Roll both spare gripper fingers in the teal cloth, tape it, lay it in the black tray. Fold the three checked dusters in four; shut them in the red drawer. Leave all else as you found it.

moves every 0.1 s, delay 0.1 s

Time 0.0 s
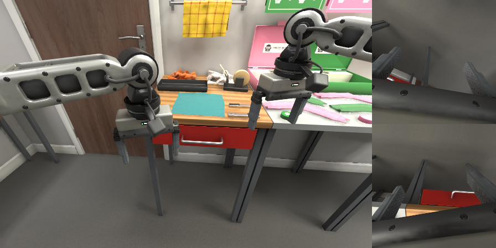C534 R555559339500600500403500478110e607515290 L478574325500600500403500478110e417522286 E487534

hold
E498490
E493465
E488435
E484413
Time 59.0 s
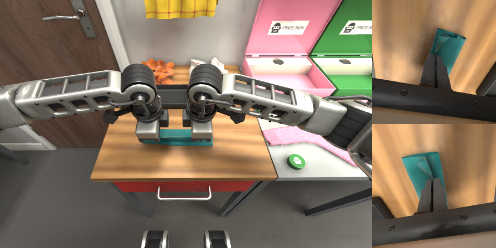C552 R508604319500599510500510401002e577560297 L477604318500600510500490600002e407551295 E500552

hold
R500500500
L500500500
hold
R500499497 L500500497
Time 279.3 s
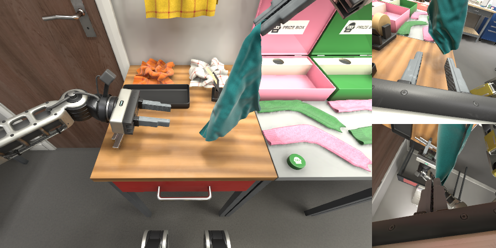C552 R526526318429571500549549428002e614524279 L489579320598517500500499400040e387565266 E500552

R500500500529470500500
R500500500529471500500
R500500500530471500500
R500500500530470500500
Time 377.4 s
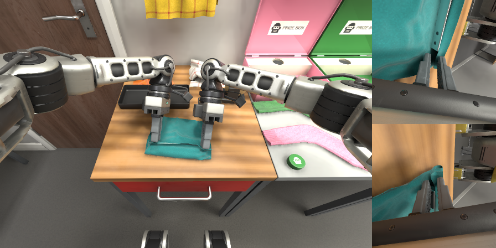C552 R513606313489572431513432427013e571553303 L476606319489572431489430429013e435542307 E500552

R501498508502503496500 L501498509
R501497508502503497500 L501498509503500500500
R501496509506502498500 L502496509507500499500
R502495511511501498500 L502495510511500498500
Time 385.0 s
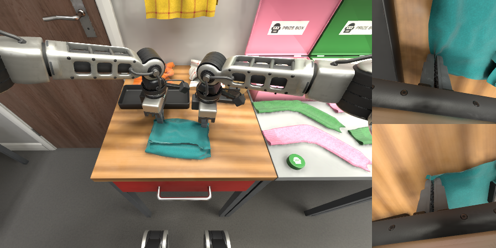C552 R514611337500600501491501400003e577544304 L477611342500600500485500401003e419532305 E500552

R500503500
L499503500
hold
hold
R501504500
L500502500
hold
R500503500 L500503500
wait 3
R501504500
hold
L500502500
R500503500
hold
L499503500
hold
hold
R501504500 L500502500
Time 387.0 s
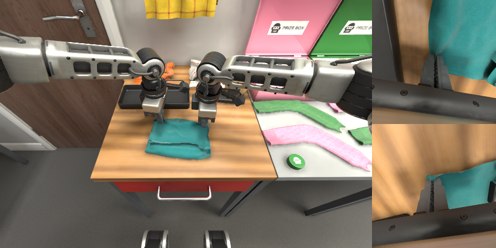C552 R514611337500600501491501400003e577544304 L477611342500600500485500401003e419532305 E500552

hold
L500503500
hold
R500503500
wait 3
R501504500
hold
hold
R502501499500496499500 L501500498
R504499497501492499500 L503498496501499499500
R504497496502490499495 L504496496502498499500
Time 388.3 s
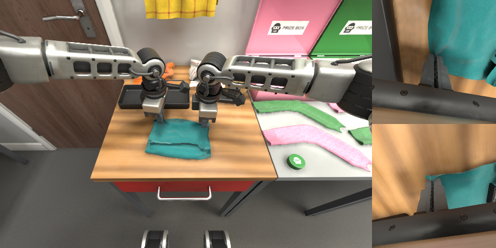C552 R515610336501600501497501400002e578543303 L477610340501600501486501401002e419532304 E500552

R504495496502490499500 L504494495502498500500
R504494496502490499500 L503494495502499500495
R503494496502490500500 L502494496502499500500
R501492495502494500500 L502493496502499500500
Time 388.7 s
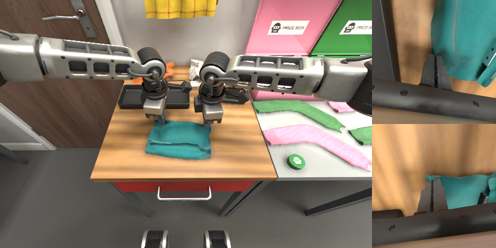C552 R517608335501600504511504401002e580542303 L479608339501600504487504401002e418530304 E500552

R500491495502498499500 L501492495502500500500
R500490494502500499500 L500490494502500499500
R499490494502500500500 L499490495503500499500
R499490494502500500500 L499490495
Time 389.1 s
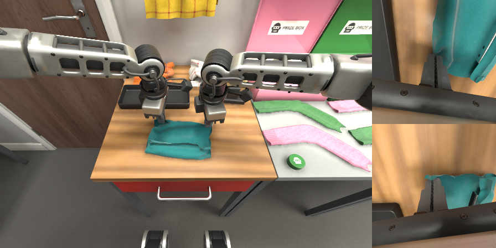C552 R517604332502600508514507401002e582540302 L479604337502600507488507401002e416528304 E500552

R499491494502500499500 L499491494502500500500
R499492493 L499492494502500500500
R499493493502500500500 L499493494502500500500
R499494493502500500500 L499493493
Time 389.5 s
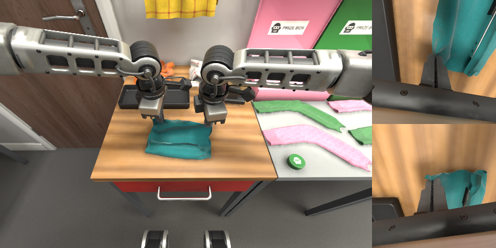C552 R516600329502599510514510401002e583538302 L478600334502599511488511401002e413526303 E500552

R499494492502500500500 L499494493502500500500
R499494492 L499494493502500499500
R499494492501500500500 L499494493502500499500
R498494493502500499500 L499494493
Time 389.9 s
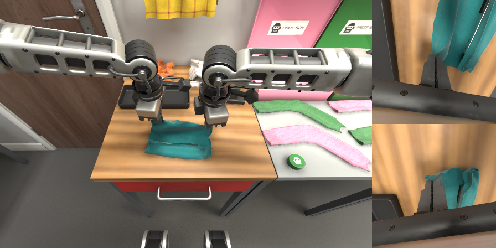C552 R516598326502599513514512402002e584537302 L478597331503599513488514402002e411524302 E500552

R498494493502500499500 L499495493501500500500
R499495492502499500500 L499495492502500500500
R499495492502500500500 L499495492502500500500
R499496491 L498495492502500500500
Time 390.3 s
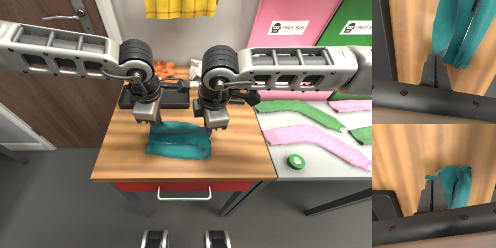C552 R515595323503599516515516402002e584536302 L478595328503599516488516402002e409522300 E500552

R498497491501500500500 L498497492502500500500
R498497491502500500500 L498498491
R499498490502500499500 L499498491501500500500
R498498490502499499500e498512499 L499497491502500499500
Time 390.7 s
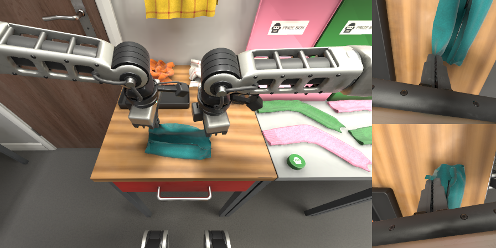C552 R514594319503598519514518403002e584535302 L477594324503598518488518402002e407521299 E500552

R498498492e500525496 L499498492502500499500
R499499495501500500500e499519497 L499499495
hold
hold
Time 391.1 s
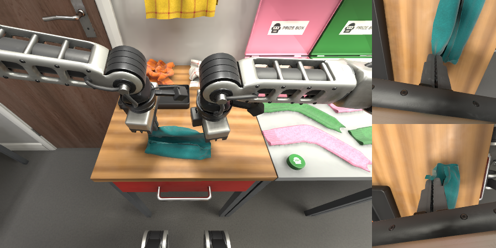C552 R514593316504598521515520403002e584542301 L476593321504598520488521403002e405521298 E500552

hold
R500500495501500500500e499513497 L500499496501500500500
R499499491e497522495 L499498492502500500500
R498498490502500500500e495524495 L498498491502500500500
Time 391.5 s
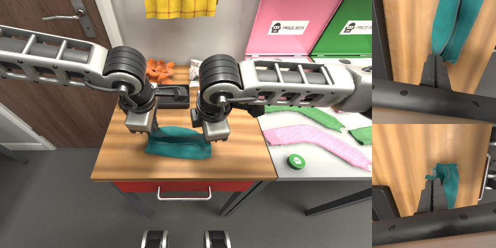C552 R514593314504598521515521403002e584544301 L476593320504598521488521403002e405521298 E500552

R498499492502500499500e494523495 L498499491502500500500
R499501492502500499500e494522494 L499501491
R499502491e495519494 L499503492501500500500
R499504491501500500500e496517494 L498504492501500500500
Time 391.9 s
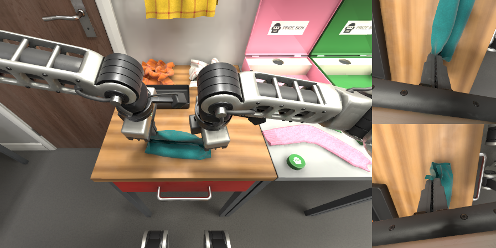C552 R513593310504597524515523404002e581556298 L476593316504597524488524404002e404521297 E500552

R499505491501501500500e496516494 L498504491
R499505491501500500500e495516493 L499505491501500500500
R498504492502500500500e495515494 L499505492
R498505492e495513494 L499505492502500499500
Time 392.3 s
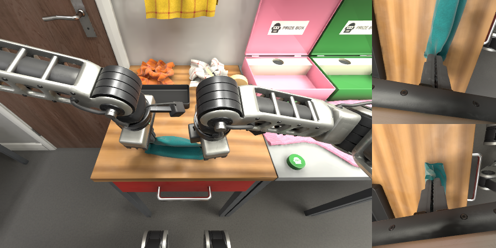C552 R513595307504597525515524404002e580561296 L475595313504597525488525404002e403522297 E500552

R499506492501500499500e496512494 L499505492
R499506493e497510495 L499506493
R499507494e499509495 L499508494
R499508495e500508495 L499508495
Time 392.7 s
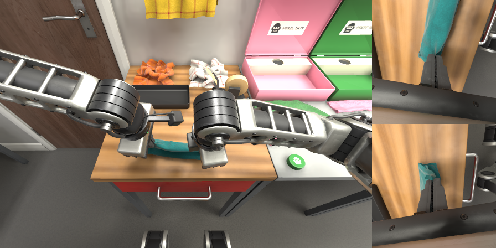C552 R512597304505596527515526404002e578566293 L475597309505596527489527404002e403523297 E500552

R499509495e501507495 L499508495
R499509495e501506496 L499509495
R499509495e501506496 L500509496
R500508496e501506495 L500508496
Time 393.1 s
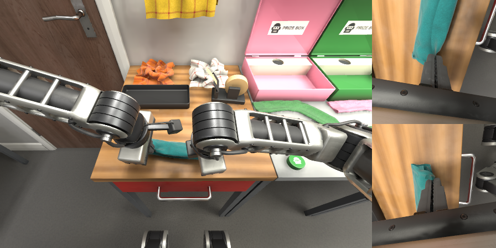C552 R512601302505596527515526404002e578569291 L474601307505596526489527404002e403526297 E500552

R500508497 L500508496
R500508498 L499508497
R500508498499500501500 L499507499499500500500
R500507499 L500507500
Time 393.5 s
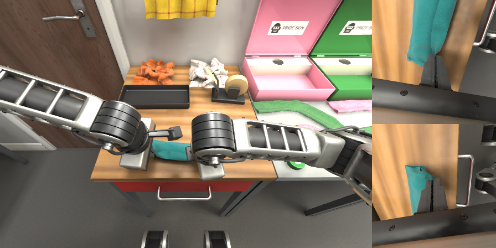C552 R512605300505596526515525404002e578572289 L474604306505596526489527404002e403528297 E500552

R500507500499500500500 L500507499499500501500
R500507500499500500500 L500507499499500501500e504499503
R500507499499500500500 L500507500499500500500e501501501
R500506499499500500500 L500506500499500500500e500504500
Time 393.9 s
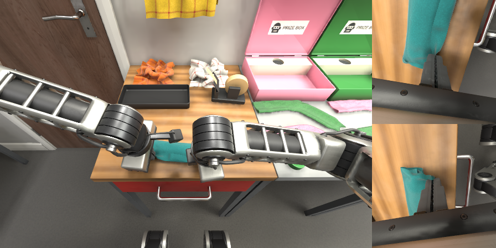C552 R512607300504597525515524404002e579572288 L474607306504597525488525404002e404528298 E500552

R500506500499500500500 L500506500499500500500e500504500
R500504500 L500504500e502500501
Le500501500
hold
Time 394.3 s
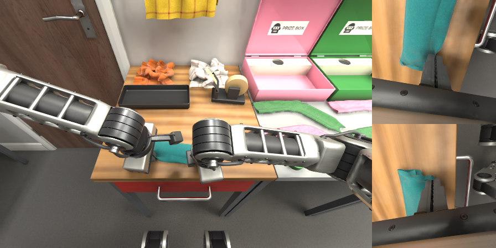C552 R512610300504597524514523404002e579573287 L474609306504597523488524404002e405530298 E500552

hold
R500500500500500500510 L500500500500500500510
R500500500500500500509 L500500500500500500509
hold
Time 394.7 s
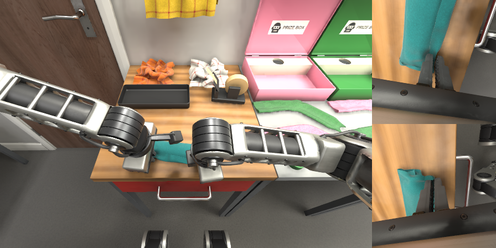C552 R512609300504597524514523404012e579573287 L474609306504597523488524404012e404530298 E500552

hold
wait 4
R500497499498499500500 L500497499498500500500
R501494499497498501500 L500494498497500501500
R501492498497498501500 L499493498497500501500
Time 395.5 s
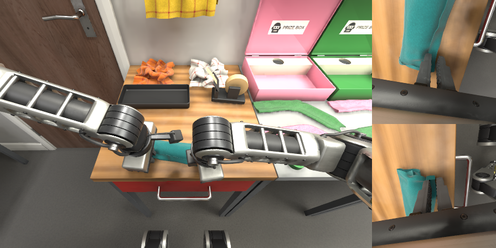C552 R512608300504597522515521403011e579573288 L474608305504598522488522403011e404530298 E500552

R501492498497498500500 L499493498497500501500
R501493498496498500500 L499492498496499500500
R501493498496498500500 L500492499496499500500
R504493499497499500500 L501493499497500501500
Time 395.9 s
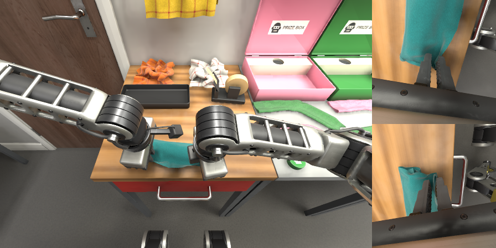C552 R512605299503599517518516403011e580572288 L474605304503599517489517402011e404527298 E500552

R506492499497498502500 L502493499497500501500
R512491500497498507500 L506493501497500501500
R518490501498497513500 L510493503497501501500
R523490502498497516500 L513493504496501501500
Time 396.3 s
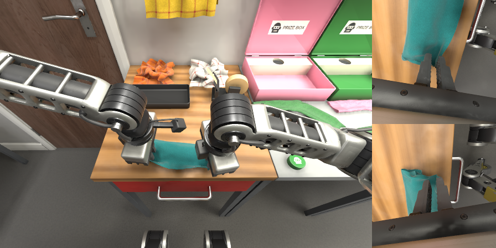C552 R516601299495599513520513403011e585570287 L476602305502599512488512401011e405526298 E500552

R524489502498497517500 L514493505496501500500e514493507
R525488502498497517500 L514494505496501500500e514494507
R526488502498497516500 L514494505496501501500
R526488502498497516500 L514494505496501501500
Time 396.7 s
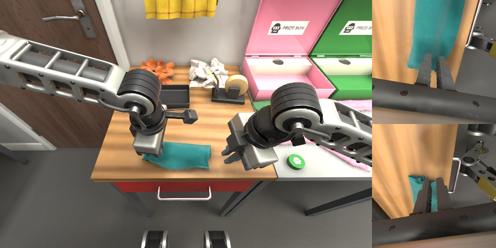C552 R527597300470595509521516403011e606565273 L481599307501600506487506401011e411524301 E500552

R525488502498497516500 L514493505497501500500
R525487503498497517500 L514493505497501500500
R524488503499498516500 L513494505497501501500
R515492502500499510500 L508496503
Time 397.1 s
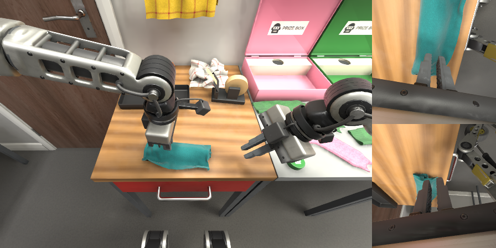C552 R539591301445583505520519404011e624548251 L488596309500600500485500401011e419523305 E500552

R505497501 L502498501499500500500
L500500500
hold
L500501500500500500540
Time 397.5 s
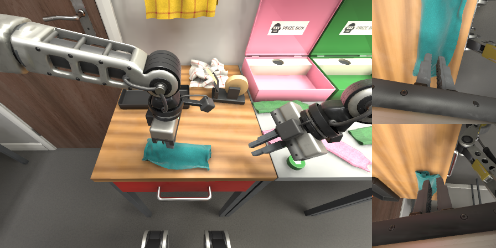C552 R540590301442582505520520404011e625546249 L489596309500600499485499401011e419523305 E500552

L500506502500500500540
L501511503501500500540
L502513503501500500515
L502513503
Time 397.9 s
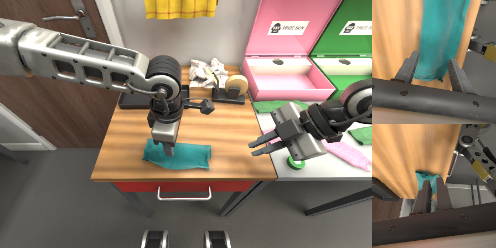C552 R540590301443582505520520404011e625546250 L489599310500600500485500401058e420524305 E500552

L501513503
L501512503500501499500
L501510502
L501508501
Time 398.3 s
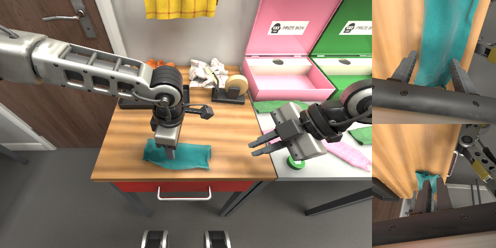C552 R540590301443582505520520404011e625546250 L490604311500600500484500401058e421528305 E500552

L501508501
L500507501
L499507500
L500507499
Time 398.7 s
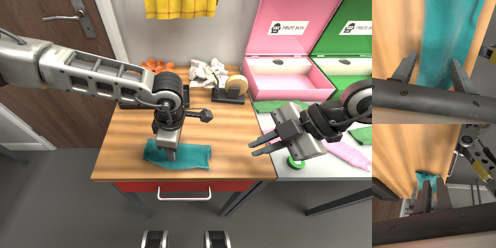C552 R540590301443582505520520404011e625546250 L490607312500600500484500401058e421530306 E500552

L500507500
L500506500
L500504500
hold
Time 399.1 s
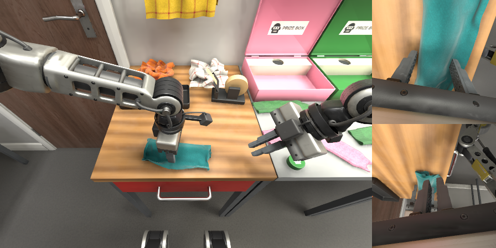C552 R540590301443582505520520404011e625546250 L490610312500600500484500401058e422531306 E500552

hold
hold
L500499499500499500493
hold
L500499498500500501493
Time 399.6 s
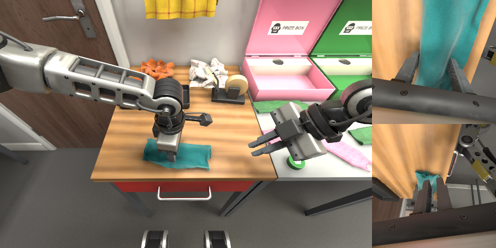C552 R540590301443582505520520404011e625546250 L490610311500600500485500401051e422532306 E500552

L500499498500500501500
L500500498500500500493
hold
L500500500500500500493
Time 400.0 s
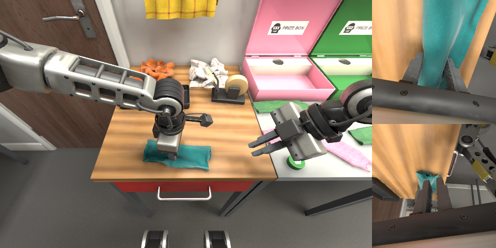C552 R540590301443582505520520404011e625546250 L490610311500600500485500401038e422531306 E500552

hold
hold
hold
L500500500500500500493
L500500500500500500504
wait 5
R499498501505496503539 L500498500
R498495502510491506500 L500497500
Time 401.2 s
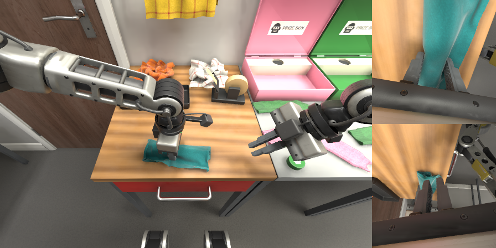C552 R540590301443582505520520404011e625546250 L490610311500600500485500401036e422531306 E500552

R498494502512489507500 L500496500
R498495503512490507500 L500496500
R497495503512490507500 L500496500
R497494503512489508500 L500496500
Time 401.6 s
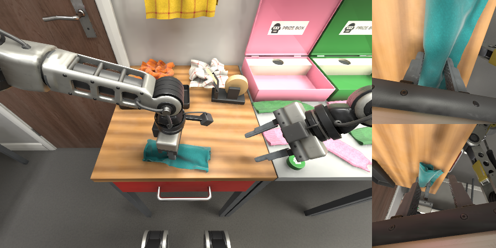C552 R539588302434575509531537412050e626543246 L490609311500600500485500401036e422531306 E500552

R498494503512489508500 L500495500
R498494502512490507500 L500495500
R498494501512490507500 L500496500
R498494502512489508500 L499496500
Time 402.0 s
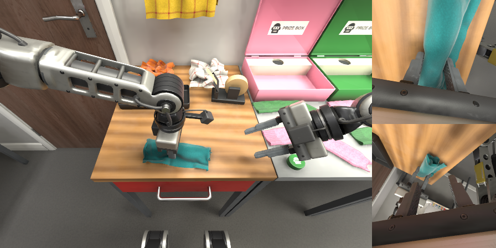C552 R538585303425565510538556426050e627541244 L490607311500600500485500401036e422530306 E500552

R498494502513489508500 L499496501
R497495501513490507500 L500496501
R498494501512490507500 L500496500
R498494501512489508500 L500496500
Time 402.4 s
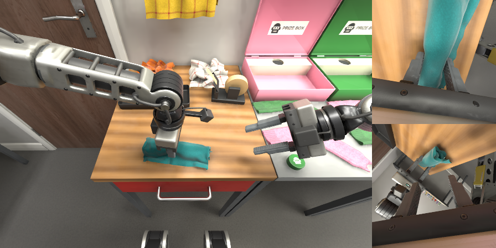C552 R537583304417554509541572445050e627542243 L490606311500600500485500401036e421529305 E500552

R498495501512489508500 L500496500
R498495501513490507500 L500495500
R498495502514492505500 L500495500498500500500
R499496502516494503500 L500494500497499500500
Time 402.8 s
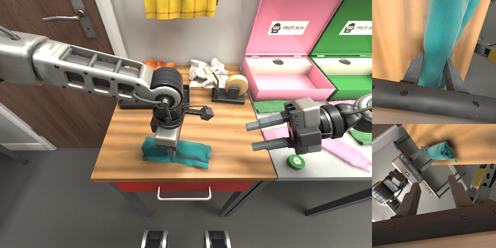C552 R536580304410543504539585466050e626546243 L490604311500600500485500401036e421528305 E500552

R499497502517495502500 L500494501497499500500
R499498502518496502500 L500494501497499500500
R499497502518496502500 L500494501497499500500
R499497501517496502500e500501497 L500494501497499500500
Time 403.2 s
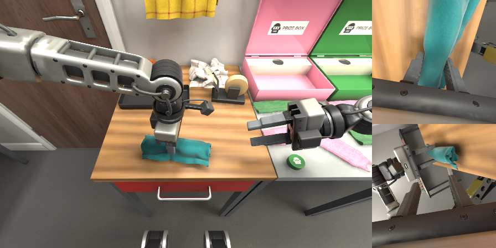C552 R536579305408538507537593495050e626548241 L490601311500600495486495401036e421527305 E500552

R499497502517496502500 L500494501497499500500
R499497502517495503500 L500494501497499500500
R499497502517495503500 L500494501498499500500
R499497501518496502500 L500494501497499500500
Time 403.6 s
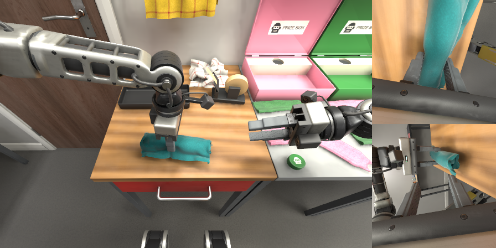C552 R535577306406532510533592522050e625551240 L490598312500600491488491401036e421526305 E500552

R499497501518496502500 L500494501497499500500
R499497501517495503500 L501494501497499500500
R499497502517495503500 L501494501497499500500
R499498501516496502500 L500494500497499500500
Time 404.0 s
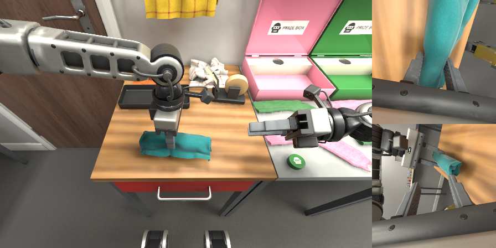C552 R535576307404525511528584547050e623556238 L490596312500599486489486402036e421526305 E500552

R500499501510498501500 L499496500
Le502496500
hold
hold
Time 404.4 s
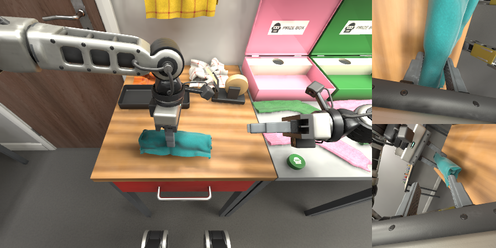C552 R535575307403523512525577558050e622557237 L490595312500599484490484402036e421525305 E500552

R499498500507498501500 L500498500499500500500
R499497501515496502500 L500495501498499501500
R499497501517496502500 L500493501497499501500
R499497501517496502500 L501493501497499500500
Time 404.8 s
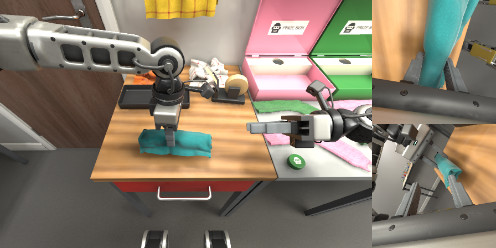C552 R535575307403520511522571567050e621560237 L490594312499599483491483402036e421525305 E500552

R499497501517495502500 L500494501497499500500
R499497501518495503500 L500494501497499500500
R499497501518496503500 L500494501497499500500
R499498500517496502500 L500494501497499500500
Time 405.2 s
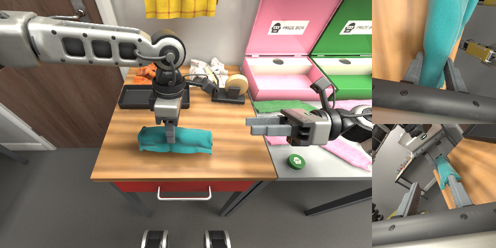C552 R534573308401514509515552584050e618566237 L490591313499598478492478403036e422525306 E500552

R500497500517495502500 L500494501497499500500
R500497501517495503500 L500494501497499500500
R499497501517496503500 L500494501497499500500
R499497500517496502500 L500493501497499500500
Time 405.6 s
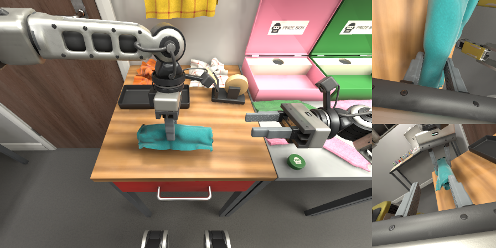C552 R534572308400508505507528596050e614572238 L490589313500597474494474404036e422524306 E500552

R499497500517496502500 L500493501497499500500
R499497501518496502500 L500494501497499500500
R498496502518497501500 L500495501497499500500
R498496503517498501500 L500495501497499500500
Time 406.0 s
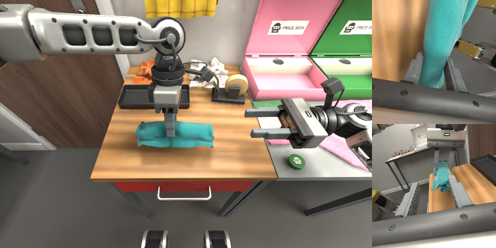C552 R534571308400504501501502600050e610577239 L490586313500595469495469405036e422524306 E500552

R497496503517499501500 L501494501496499501500
R497495504517500501500 L501494501496500501500
R497495504517500500500 L500495501497500500500
R497495503517500500500 L499495501497499500500
